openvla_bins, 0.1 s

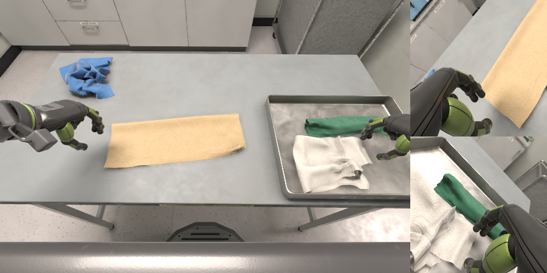R 447 23 525, -1 50 87, -20 -85 49, 45, tips 15 17 124, 24 77 125, 7 77 125, -10 41 65, -21 39 59. L -282 1 486, 0 53 85, -36 79 -49, 35, tips 15 -22 124, 24 -72 126, 7 -72 125, -10 -40 66, -21 -39 60. Base. Head 0 58. Camera 1329, 0 -53 -85

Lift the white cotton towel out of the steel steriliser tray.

128 128 129 128 128 129 117 128 130 128 128 128 128 128 127 128 128 128 128 128 128 128 128 128 128 128 128 128 93 128 128 128 128 128 128 128 128 128 128 128 128 128 128 128 128 128 128 128 128
